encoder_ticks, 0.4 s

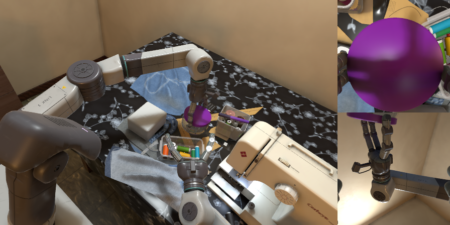R joints 120 61 -123 132 -51 -41 32, 601 -43 194, 76 65 9, -63 76 -17, 126, tips 0 -75 146, 12 74 147, -12 74 147. L joints 121 12 -95 43 -73 89 -137, 768 27 131, 1 -18 -98, -98 -18 2, 110, tips 0 66 146, 12 -62 147, -12 -61 147. Torso joints 86. Camera 190 -212 770, 57 37 -73, 63 -77 10
3416,2741,647,3550,1469,1582,2407,126,0,-75,146,12,74,147,-12,74,147,3428,2179,969,2543,1221,3059,484,110,0,66,146,12,-62,147,-12,-61,147,86

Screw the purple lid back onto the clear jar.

3413,2740,646,3547,1465,1582,2410,126,0,-75,146,12,74,147,-12,74,147,3393,2186,932,2563,1225,3006,488,95,0,40,148,12,-39,149,-12,-42,148,88
